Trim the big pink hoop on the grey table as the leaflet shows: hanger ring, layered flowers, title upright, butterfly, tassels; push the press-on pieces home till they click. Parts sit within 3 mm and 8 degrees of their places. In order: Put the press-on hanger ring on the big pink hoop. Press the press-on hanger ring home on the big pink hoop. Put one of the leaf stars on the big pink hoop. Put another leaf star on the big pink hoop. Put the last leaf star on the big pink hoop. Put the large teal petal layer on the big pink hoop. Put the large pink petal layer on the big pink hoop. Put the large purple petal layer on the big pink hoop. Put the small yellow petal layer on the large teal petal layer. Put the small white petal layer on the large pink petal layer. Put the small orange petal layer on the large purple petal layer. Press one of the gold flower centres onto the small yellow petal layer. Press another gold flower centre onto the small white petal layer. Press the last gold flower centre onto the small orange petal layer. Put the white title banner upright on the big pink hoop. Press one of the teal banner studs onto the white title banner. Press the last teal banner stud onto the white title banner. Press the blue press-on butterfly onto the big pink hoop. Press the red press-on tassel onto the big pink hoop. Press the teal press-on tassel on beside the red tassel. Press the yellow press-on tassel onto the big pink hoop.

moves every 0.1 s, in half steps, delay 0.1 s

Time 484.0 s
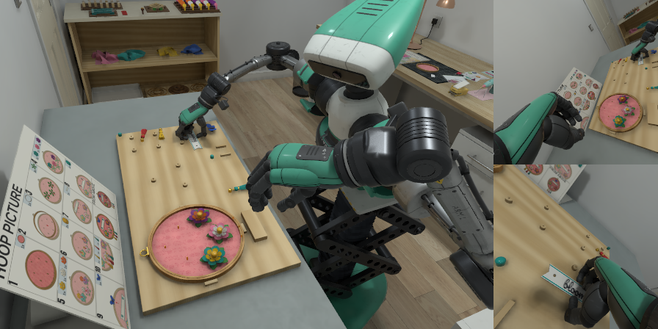C538 R460669499499600500408499461016t517524606i517567607m507544574r490540566l479539560e536616575 L517587342476597511588526461012t515467625i521440625m504440626r488439622l472437609e604608329

Rt501500500i500499500
Rt500502499i500498499
Rt500503498i500496498m500500498r500501498l500500498
Rt500504499m500500497r500500497
Ri501495498m500500497r500500497l501500497
Rt501504498i501494498m500500497r500500497
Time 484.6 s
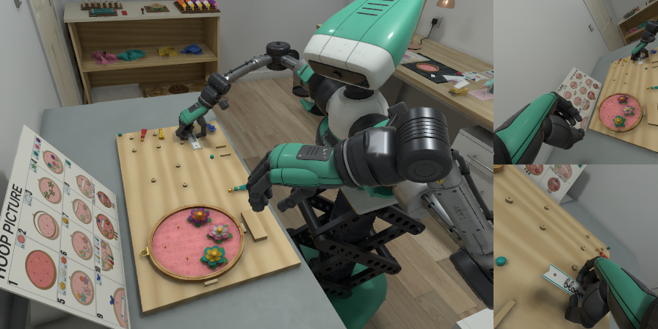C538 R460669499499600500408500461014t517525606i517566607m507544572r490540564l479539558e536616575 L517587342476597511588526461012t515467625i521440625m504440626r488439622l472437609e604608329

Rt501505498m500500497r500500497l501501498
Ri501493498m500500497r500500497l500500498
hold
R500492500m500500497r500501497l500500498
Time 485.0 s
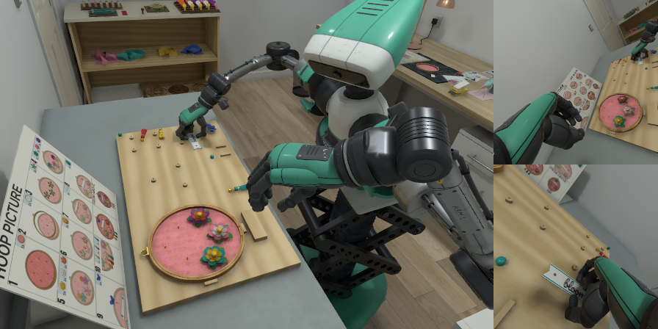C538 R460669499500600500408500461014t517526606i517566608m507544568r490540561l479540555e536616575 L517587342476597511588526461012t515467625i521440625m504440626r488439622l472437609e604608329

R500474500
R500454484t500505498i501493497m500500497r500501498l500501498
R505444456
R507454425m500501498r500501498l500501498
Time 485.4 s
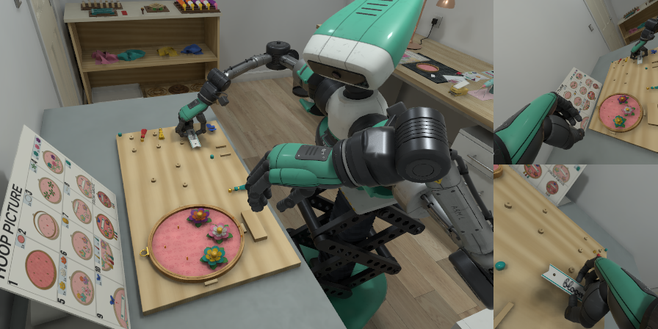C538 R460664498500600500408500461014t518526607i517566608m507544565r490541558l479540553e536615575 L517587342477597511588526461012t515467625i521440625m504440626r488439622l472437609e604608329

R508474405
R509492395e424508443
R509498393498502500500r499502499l500501499e424506435
R510498391e426506427
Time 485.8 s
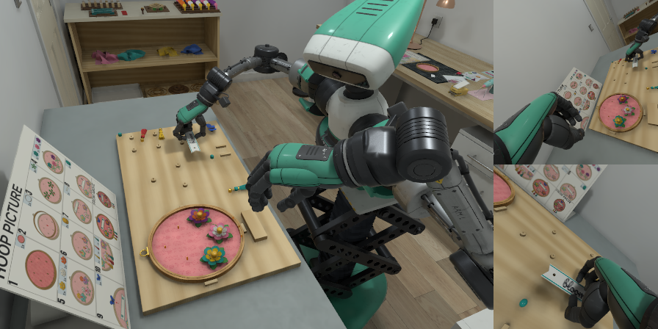C538 R462658479500600500408500461015t518526607i517566608m507545563r490542556l478541551e522617566 L517587342476597511588526461012t515467625i521440625m504440626r488439622l472437609e604608329

R510500391
R510498391
R509500393
R509500393
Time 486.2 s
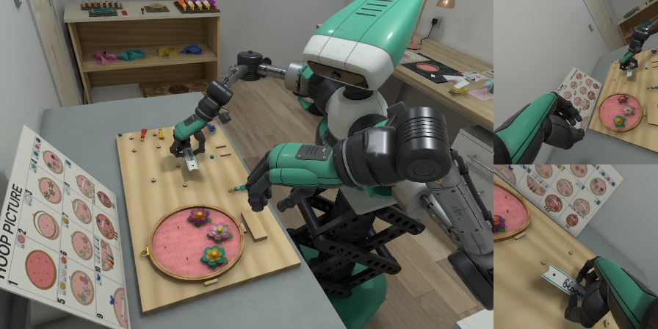C538 R464658456500600499408500462015t518526607i517566608m507545563r490543555l478542551e507619549 L517587342477597511588526461012t515467625i521440625m504440626r488439622l472437609e604608329

R510500391e460498401
R510498391500502502500e466494398
R511498393e475494398
R509500393e483498397
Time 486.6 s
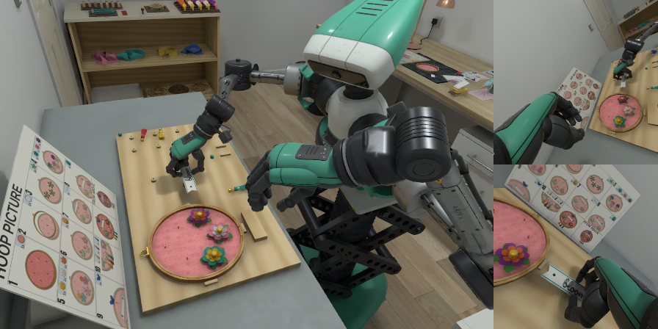C538 R466658432500600500407500462015t518526607i517566608m507545563r490543555l478542551e498619527 L517587342476597511588526461012t515467625i521440625m504440626r488439622l472437609e604608329

R510498391e492496397
R510500391498500501500e500496395
R509500393e508496397
R509498393498502501500e516494397
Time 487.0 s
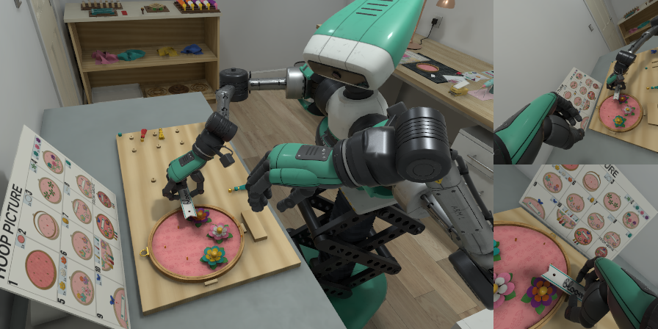C538 R468658409500600500407500463015t518526607i517566608m507545563r490543555l478542551e496618504 L517587342477597511588526461012t515467625i521440625m504440626r488439622l472437609e604608329

R510500395t498505497e525490397
R509506409e527482412
R505518433e525486436
R500524459e517500465
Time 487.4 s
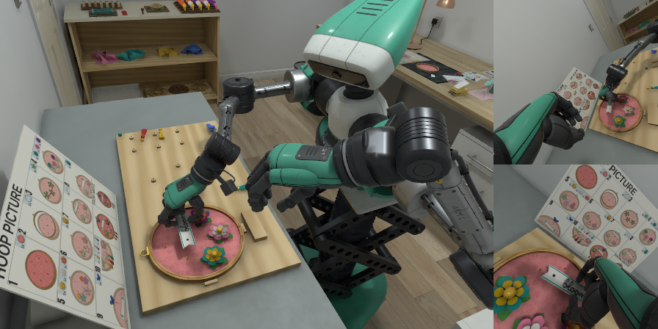C538 R470658387500600499407500463015t517526607i517566608m507545563r490543555l478542551e501615482 L517587341476597511588526461012t515467625i521440625m504440626r488439622l472437609e604608329

R498526483e507508487
R499522498
hold
R500500502
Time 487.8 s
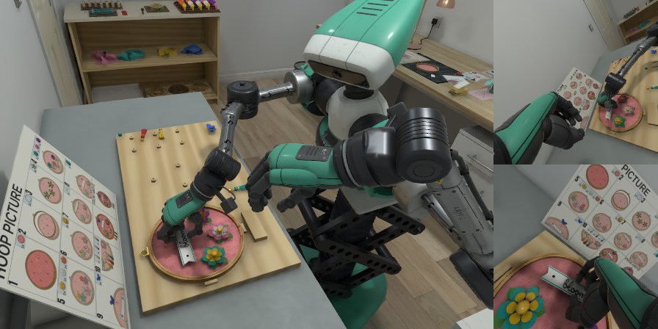C538 R470664382499600499407499463015t516526607i517566608m507545563r490543555l478542551e503616477 L517587342477597511588526461012t515467625i521440625m504440626r488439622l472437609e604608329

hold
hold
hold
R500500502490502498500
R501502504482504497500
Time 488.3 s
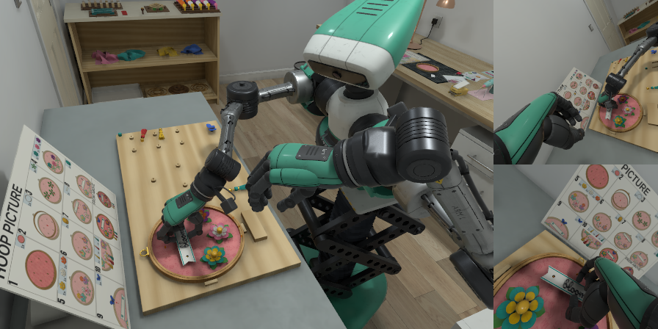C538 R470664382499600499407499463015t516526607i517566608m507545563r490543555l478542551e503616477 L517587342476597511588526461012t515467625i521440625m504440626r488439622l472437609e604608329

R501510504486504498500
R500516502494502499500
hold
R500504500
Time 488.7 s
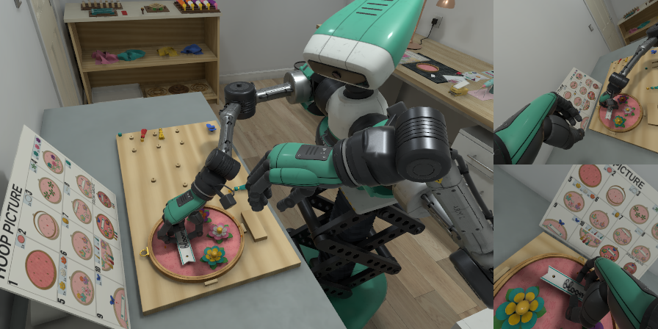C538 R470666382500599490406497466015t516526607i517566608m507545563r490543555l478542551e501619481 L517587342476597511588526461012t515467625i521440625m504440626r488439622l472437609e604608329

R502500500
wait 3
R500500500t500503498i501495498
Rt500501499i500498499
Rt500499500i500501500
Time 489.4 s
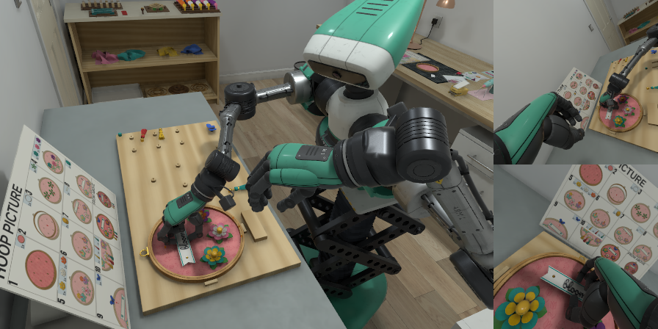C538 R470666382501599490406497466015t516526607i517566608m507545563r490543555l478542551e501619481 L517587341476597511588526461012t515467625i521440625m504440626r488439622l472437609e604608329

Rt500498500
R500498500t500497500i500502500
R502492500t499495500i499506500m500499504r500499502l500499501
R501476504t500496500m500500506r500498506l501498505
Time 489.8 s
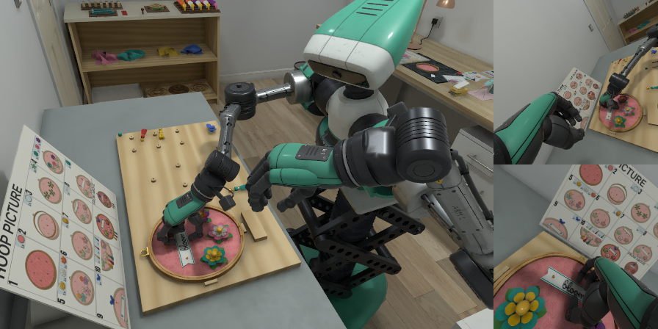C538 R470666382501599490406497466017t516524607i517568608m507545563r490543555l478542551e501619481 L517587342476597511588526461012t515467625i521440625m504440626r488439622l472437609e604608329

R501462513500498500500t500498500m500500506r500498504l501498504
R505462545502490500500t501500500m500500506r500498506l501499506
R509470579504484501500m500499505r500499505e473486588
R509482600504478501500l500499504e474490609
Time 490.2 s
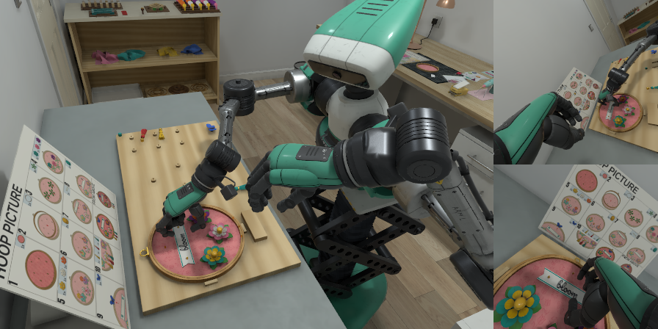C538 R470660386501600490407497463023t516521607i516573608m507544570r490541561l478540555e499617486 L517587341476597511588526461012t515467625i521440625m504440626r488439622l472437609e604608329

R510494606504476501500l500500502e482498617
R511498608504476501500r500500502e492504618
R513500609504478499500m500500501l501500501e502504618
R513500609504478499500e513500617
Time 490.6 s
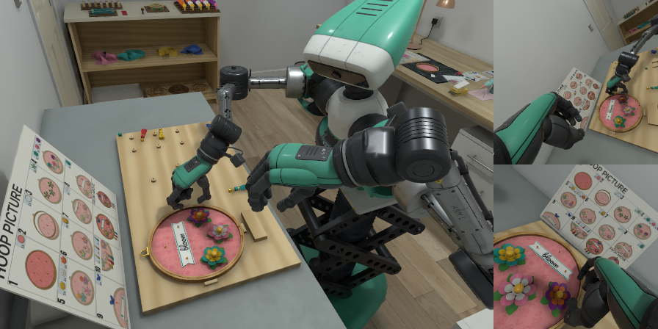C538 R472658408500600493414496448022t517521607i516573608m507543574r490540565l478539559e495616510 L517587342477597511588526461012t515467625i521440625m504440626r488439622l472437609e604608329

R511500608504476499500
R511498608504476499500
R513500609504476501500
R513500609504476501500
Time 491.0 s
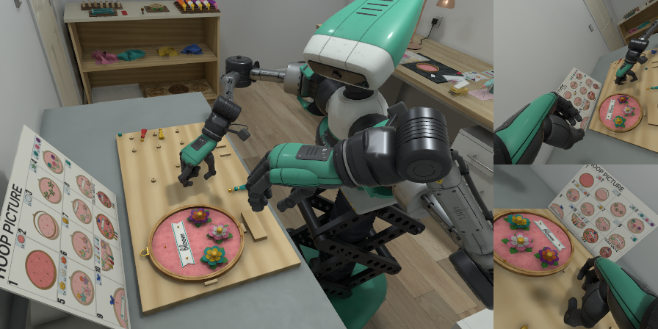C538 R475657431501600495424497435022t517521607i516573608m507543574r490540566l479539560e500617534 L517587342476597511588526461012t515467625i521440625m504440626r488439622l472437609e604608329

R511500608504476499500e561492600
R511500608504476499500e569488594
R512498604504478501500
R511502594504480501500
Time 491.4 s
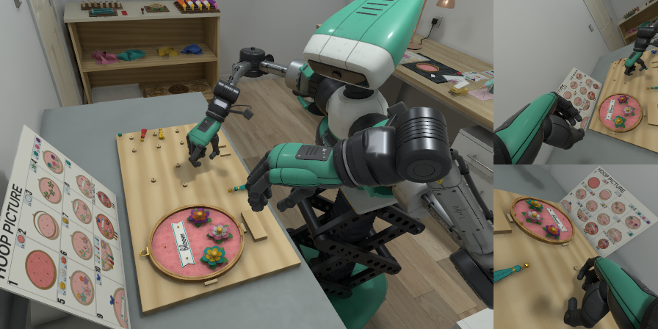C538 R478657453500600498437498423022t517521607i516573608m507543574r490540566l479539560e513616556 L517587342476597511588526461012t515467625i521440625m504440626r488439622l472437609e604608329

R509506579504482499500
R505512551502488499500
R502518525
R502514509
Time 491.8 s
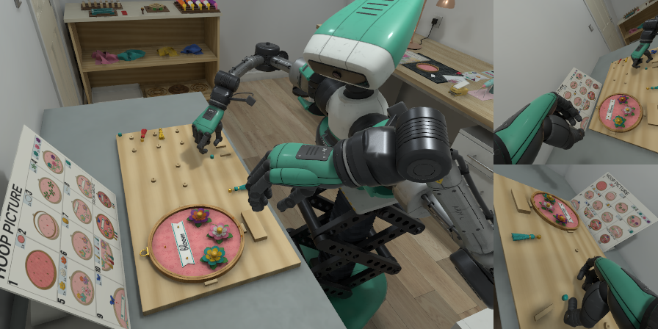C538 R479658470500600500447499415022t517521607i516573608m507543574r490540566l479539560e525615568 L517587342476597511588526461012t515467625i521440625m504440626r488439622l472437609e604608329

hold
hold
hold
hold
R500506502500484500500t501505500i501495500
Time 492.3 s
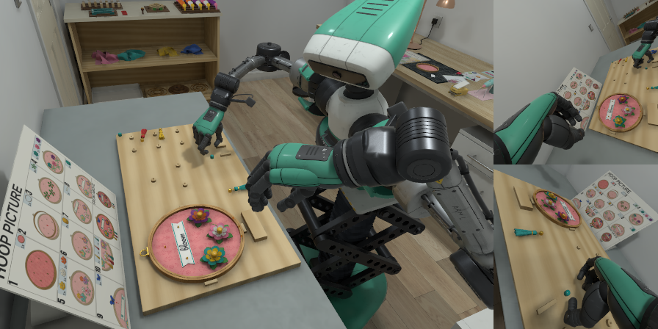C538 R480660471500600500447500415022t517521607i516573608m507543574r490540566l479539560e526615569 L517587342476597511588526461012t515467625i521440625m504440626r488439622l472437609e604608329

R500514502500470500500
R500518502500466500500i501495500
R501518502500468500500t500502500i500496500
R501520502500480500500
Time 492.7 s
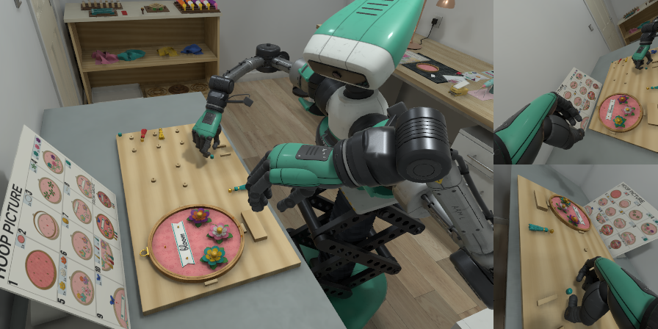C538 R480663471500600500465500406015t517526607i517568608m507543574r490540566l479539560e526616569 L517587342476597511588526461012t515467625i521440625m504440626r488439622l472437609e604608329

R500522500500492500500t500502500
R500516500t500499499i501498499
R500510500t500502498i501496498m500500498r500500498l500500498
Rt500499500i500500499m499500500r500500499l500500499
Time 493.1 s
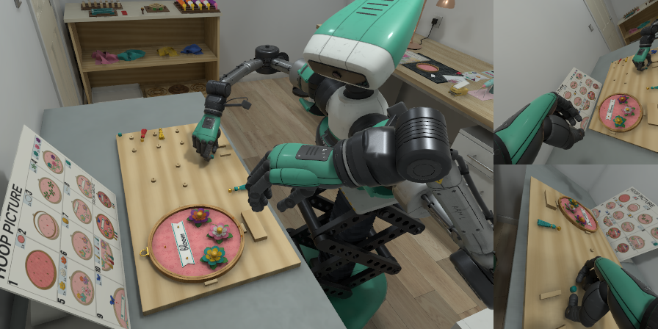C538 R480667471500600500471500404012t517527606i518565608m507543574r490540566l479539560e525618568 L517587342476597511588526461012t515467625i521440625m504440626r488439622l472437609e604608329

Rt500502500i500499500m500500499
Rt500501501i499502501m500500501r500500501l500500501
hold
R500500500
Ri500501500
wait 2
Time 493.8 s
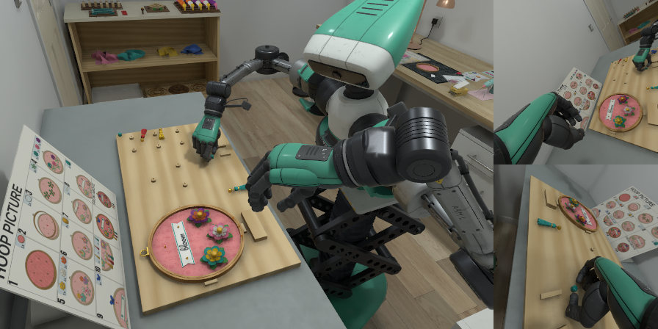C538 R480668471500600500471500404011t517529607i518566608m506543574r490540566l478539560e526618568 L517587342476597511588526461012t515467625i521440625m504440626r488439622l472437609e604608329

Rt500505500i500495500
hold
hold
Ri500495500
Rt500501500i500495500
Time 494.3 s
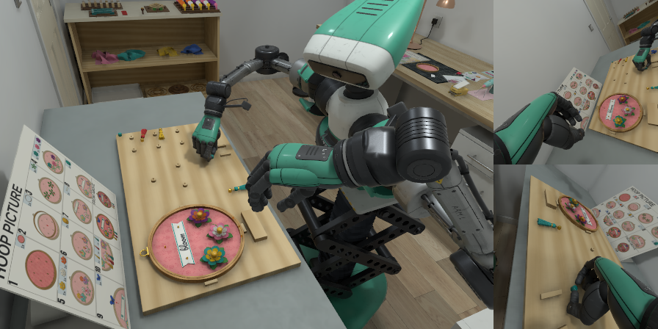C538 R480668471500600500471500404004t517533607i518561608m506543574r490540566l478539560e526618568 L517587342476597511588526461012t515467625i521440625m504440626r488439622l472437609e604608329

Rt500501500i500495500
Rt500503500i500495500
Rt500500499i500499499
Rt501502498i501497498m500500499r500500499l500500499
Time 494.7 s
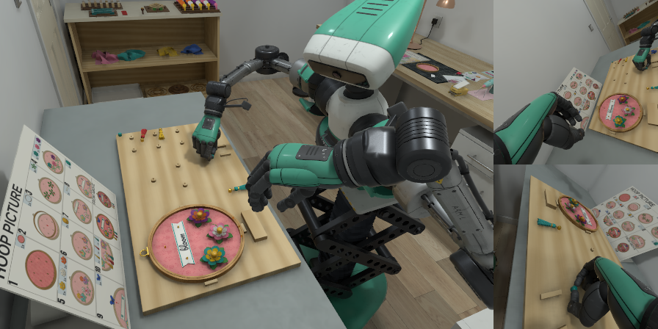C538 R480668471500600500471500404001t517534607i518556609m506543574r490540566l478539560e526618568 L517587342476597511588526461012t515467625i521440625m504440626r488439622l472437609e604608329

Rm500500497r500500497l501500497
Rt501504498i501496498
Rt500505498m500500497r500500497
Ri500495498m500500497r500500497l500500498
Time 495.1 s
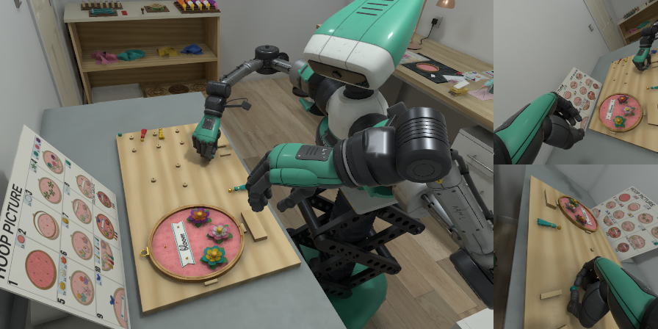C538 R480668471500600500471500404001t518534606i519556608m506543571r490540563l479539557e526618568 L517587342476597511588526461012t515467625i521440625m504440626r488439622l472437609e604608329

Rt501506497i501494497m500500497l500500498
Rm500500497r500500497l501501498
R500488500t501507497m500500497r500501497l501501498
R500468498
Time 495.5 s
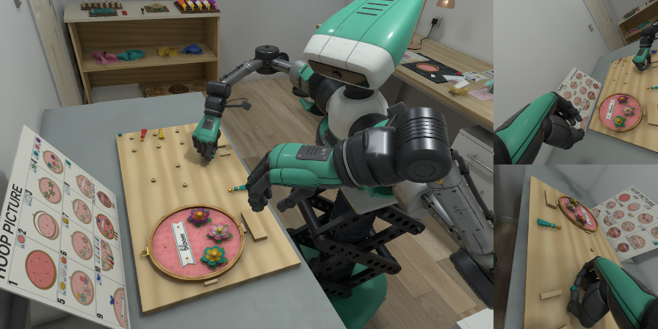C538 R480667471500600500471500404000t518534606i519556608m507544568r490540560l479540555e526618568 L517587342476597511588526461012t515467625i521440625m504440626r488439622l472437609e604608329

R500454477500504500500m500500497r500501497l500500498
R498452446500508500500e457486466
R495462416500512500500
R494480397500514500500i501493497m500501498r500501499l500501499
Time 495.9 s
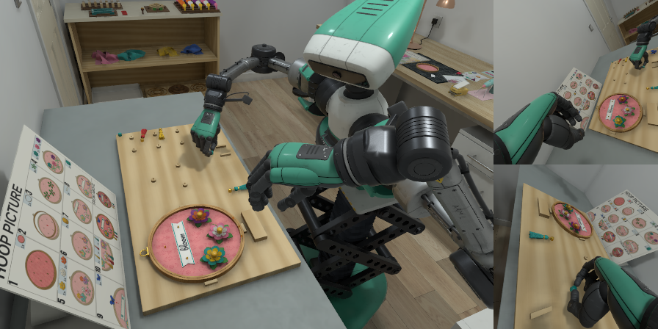C538 R479658464500600500467500406000t518535606i519556608m507544564r490541557l479540552e521616565 L517587342476597511588526461012t515467625i521440625m504440626r488439622l472437609e604608329

R494492389500516500500
R496498389500518502500
R496498389500518502500r499501499l500501499e442494404
R494500389500516502500e450490398
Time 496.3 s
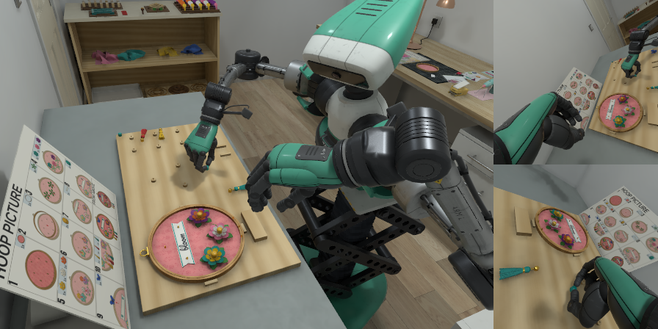C538 R478657441500600500456501410001t518534606i519556609m507545563r490542557l478541552e506616548 L517587342477597511588526461012t515467625i521440625m504440626r488439622l472437609e604608329

R494500389500516502500e459492394
R494500387498518501500e468494391
R494500387498518501500
R494500389500516502500
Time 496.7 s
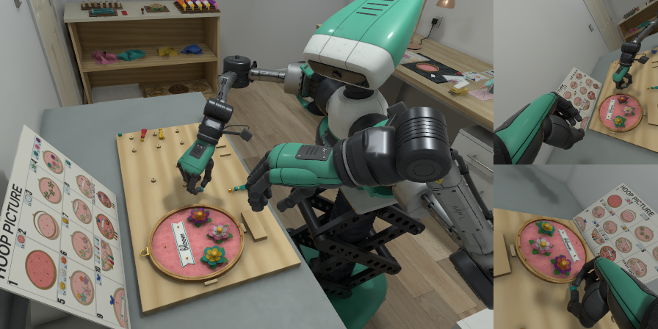C538 R477657417500600500445501416001t518534606i519556609m507545563r490542556l478542551e497614525 L517587342476597511588526461012t515467625i521440625m504440626r488439622l472437609e604608329

R494500389500516500500
R494500389498518501500e505492384
R494500389498518501500e515490384
R493500391500516502500e529492381
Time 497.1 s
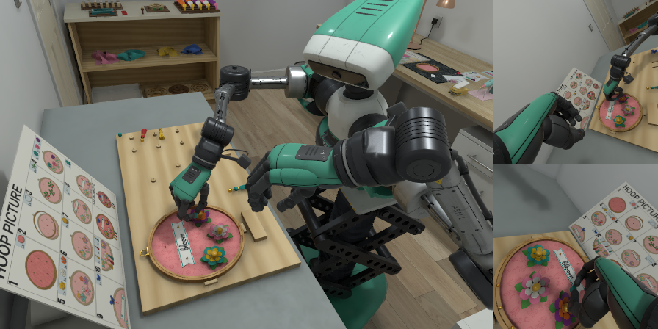C538 R475657393501600500435501424001t518534606i519556609m507545563r490542556l478542551e496613500 L517587342477597511588526461012t515467625i521440625m504440626r488439622l472437609e604608329

R495504400500514502500
R495508414500514502500
R495516441498510501500
R495522470
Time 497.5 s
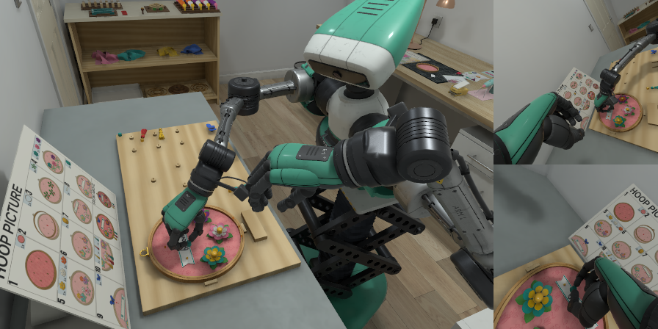C538 R474658373501600501428501431001t518535606i519556609m507545563r490542556l478542551e504612476 L517587341476597511588526461012t515467625i521440625m504440626r488439622l472437609e604608329

R496522493
hold
R500502502
hold
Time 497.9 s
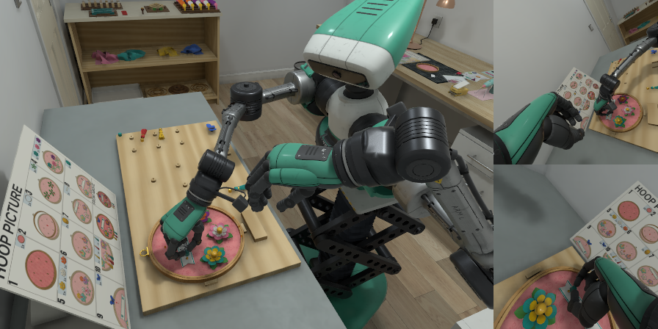C538 R474661370500600500427500431001t518535606i519556609m507545563r490542556l478542551e506614472 L517587342477597511588526461012t515467625i521440625m504440626r488439622l472437609e604608329

hold
hold
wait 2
R502504500
R502510500
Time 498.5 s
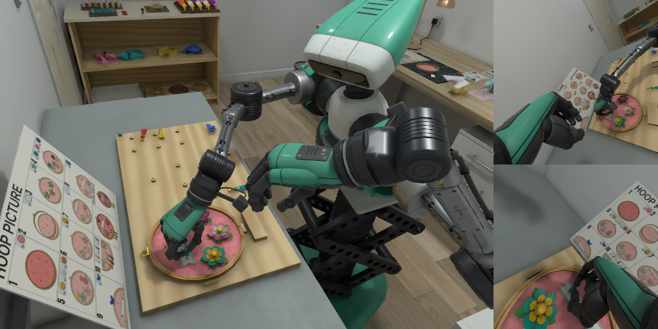C538 R474661370500600500427500431001t518535606i519556609m507545563r490542556l478542551e506614472 L517587342476597511588526461012t515467625i521440625m504440626r488439622l472437609e604608329

R500514500
R500514500
R500508500
Rt501506497i501493495r500501500
